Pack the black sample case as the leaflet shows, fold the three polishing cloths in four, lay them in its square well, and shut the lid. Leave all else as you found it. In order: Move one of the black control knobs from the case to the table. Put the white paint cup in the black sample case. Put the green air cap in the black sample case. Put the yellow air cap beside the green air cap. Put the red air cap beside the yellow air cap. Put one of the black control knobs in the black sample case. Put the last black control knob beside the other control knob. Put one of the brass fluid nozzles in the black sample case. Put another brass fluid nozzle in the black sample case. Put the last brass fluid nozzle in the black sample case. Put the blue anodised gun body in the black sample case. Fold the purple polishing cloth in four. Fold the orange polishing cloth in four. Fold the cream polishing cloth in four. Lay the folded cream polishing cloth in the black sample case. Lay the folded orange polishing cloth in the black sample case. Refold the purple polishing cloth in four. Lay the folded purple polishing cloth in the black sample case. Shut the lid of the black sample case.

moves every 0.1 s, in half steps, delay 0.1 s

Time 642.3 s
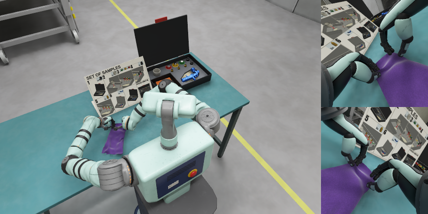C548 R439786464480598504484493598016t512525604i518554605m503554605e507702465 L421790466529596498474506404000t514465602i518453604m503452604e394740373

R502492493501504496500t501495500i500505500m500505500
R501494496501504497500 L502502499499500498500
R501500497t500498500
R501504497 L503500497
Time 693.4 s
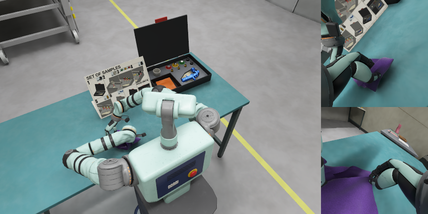C548 R425787445512597477414498449000t513537602i518548605m504547604e498705457 L456782433513599490541486410000t513467603i518454605m503453605e395736379

hold
hold
R501498496500498500500t501510496
R498500494t501509496i499490496m500497499
R498502494t500505498i499493497m500498499
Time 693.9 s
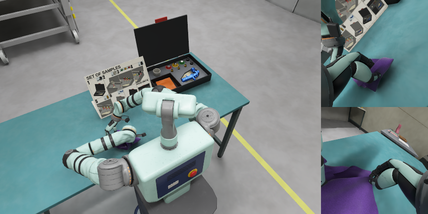C548 R425787444512597477414498448000t513537602i518548605m504547604e498705457 L456782433513599490541486410000t513467603i518454605m503453605e395736379

R497502492t500496501i499499499m500502500
R497500492t499491502i499503500m500504501
R497500492t499490502i499504500m500505501
R496498489t500491502i500505501
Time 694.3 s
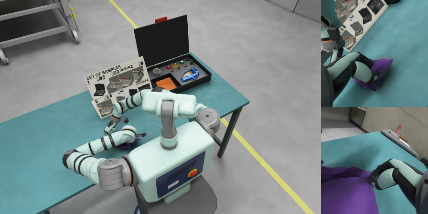C548 R424788443512597477415498448002t513534603i518548604m504549604e497707455 L456782433513599490541486410000t513467603i518454605m503453605e395736379

R496496487t500495501m500503501
R494492487m500502500
R495486491i500501500
R497478497
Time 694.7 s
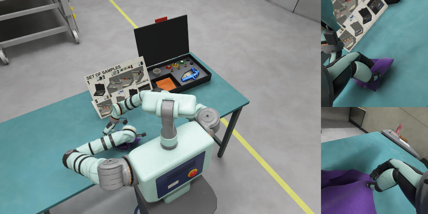C548 R422788441512597477415498448015t513525605i518553605m504553605e496707454 L456782433513599490541486410000t513467603i518454605m503453605e395736379

R497470505
R501468510
R505470515502500499500t500501500
R511476522504500501500i500499500m500499500
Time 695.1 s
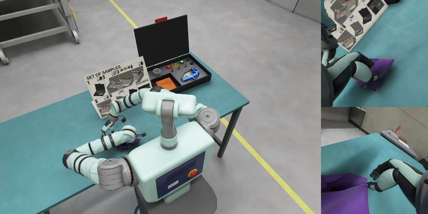C548 R421783442512597477415498448016t513525605i518554605m504554605e496703454 L456782433513599490541486410000t513467603i518454605m503453605e395736379

R517484526508502504500t500502500i500498500m500498500
R522492529508502504500t500505499m500499500
R525496530509502503500t500503500i500498500m500498500
R525496532509502503500t500503499m500499500
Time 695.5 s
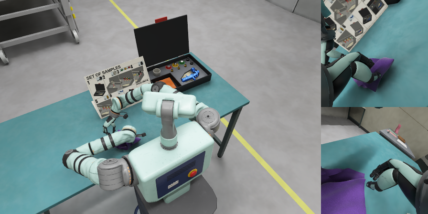C548 R423779447510598481414499449013t513527605i518552605m504552605e499699458 L456782433513599490541486410000t513467603i518454605m503453605e395736379

R525496530509502503500t501508497i500495498m500497499
R521496527508502504500t500499500i500499500m500499500
R518496522508502504500t500504499i500497499m500499499
R515498514t501509497i500494498m500497499
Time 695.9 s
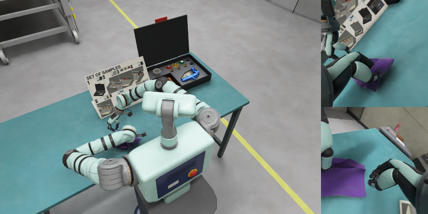C548 R428779455507599488413500450004t513533603i518549604m504550605e503695462 L456782433513599490541486410000t513467603i518454605m503453605e395736378

R511496509503500501500t502516494i499490496m500495498
R506496504t501512495
Rt499493502i500504501m500503501
Rt501499501i500499500m500502501
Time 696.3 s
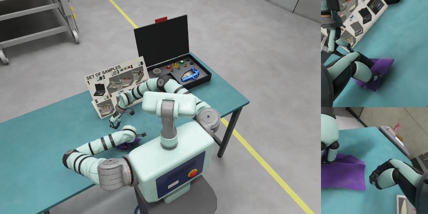C548 R430779458505599491413500451000t513539601i517546603m504546603e505694464 L456782433513599490541486410000t513467603i518454605m503453605e395736379

Rt500492503i501503502m500502502
R504496501t500495502i500503501m500502501
R518492515500504500500 L501494497501496502500
R533488531497508499500t500496500i500502500m500502500 L501490497499494503500
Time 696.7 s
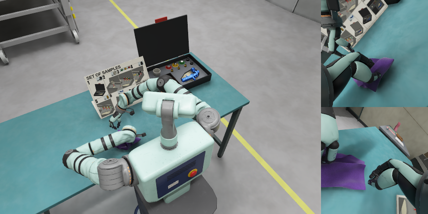C548 R430779458505599491413500451004t513533604i518549605m504549605e505694464 L456782433513599490541486410000t513467603i518454605m503453605e395736379

R540486537497510499500t500496500i500502500 L502490499499492503500
R539486540497510499500t500495500i500502500m500502500 L502490499501490502500
R539486540497508499500i500502500m500502500 L501490497501490502500
R538486538497508499500t500496500i500503500m500503500 L499490498499490503500
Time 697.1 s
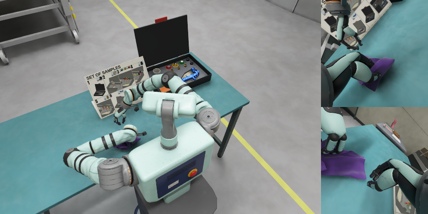C548 R437777466505599489410500457011t513528604i517551605m504551605e512691468 L455781433512599491547486413000t513467603i518454605m503453605e396735380

R537488534497510499500t500496500i500504500m500504500 L497488499499486503500
R537492534497510499500 L496486499499482503500
R539494534497510499500t500496500i500504500m500504500 L494486500498480501500
R536494532497510499500 L494486500498480501500
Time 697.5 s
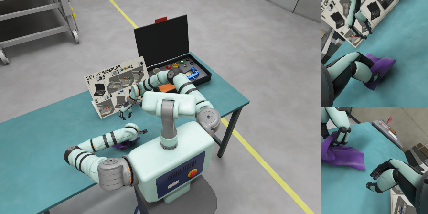C548 R444775473505599487407500463018t512524604i517555605m504555605e520689472 L455779433511599491555486418000t513467603i518454605m503453605e397734383

R533496529497510499500t500495500i500505500m500504500 L492488503501480502500
R530496526497510499500 L491490503501480502500
R520496516497506499500 L487492504501480502500
R511496507 L484496508501480502500
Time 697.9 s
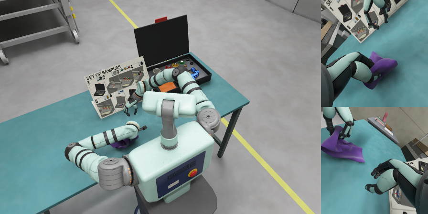C548 R452775481505599484405500470027t512520604i517559605m504559605e526688475 L453777434512599492567486427000t513467603i518454605m503453605e397731386

R505496503 L480500509501482504500
L480500511501482504500
L480500511503482501500
L480504511503484503500
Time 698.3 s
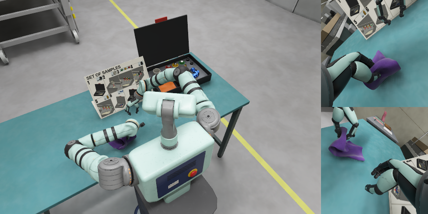C548 R454775483505598483404500472030t512518604i517561605m504560605e527688476 L448777436511599495579488439000t513467603i518454605m503453605e397729387

L480508509503486503500
L480510509501490504500
L482512508501492504500
L485510507503494503500
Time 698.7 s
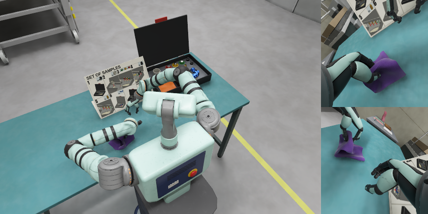C548 R454775483505598483404500472030t512518604i517561605m504560605e527688476 L443779439510600497585491448000t513467603i518454605m503453605e397729387

L489506504503496503500
L492504503501496502500
hold
hold
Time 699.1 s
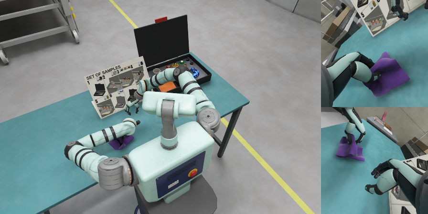C548 R454775483505598483404500472030t512518604i517561605m504560605e527688476 L440781441508600499587493451000t513467603i518454605m503453605e397730386

hold
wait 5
L496502501503504503500
L493504504506508506500
L492506503507508508500
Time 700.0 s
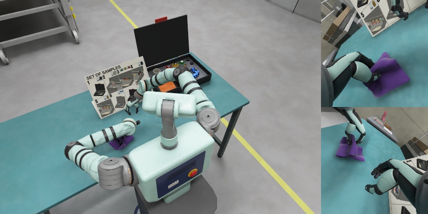C548 R454775483505598483404500472030t512518604i517561605m504560605e527688476 L440782441507600500587494450000t513467603i518454605m503453605e397731386

L494508502505508509500
L496508501504504505500
L500510500503502501500
L503512497
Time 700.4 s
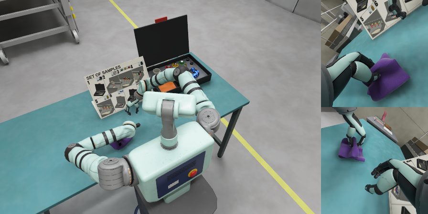C548 R454775483505598483404500472030t512518604i517561605m504560605e527688476 L438784442502600503584500446000t513467603i518454605m503453605e397733384

L503512497501502502500
L503510497
L503508497
L503504497503500501500
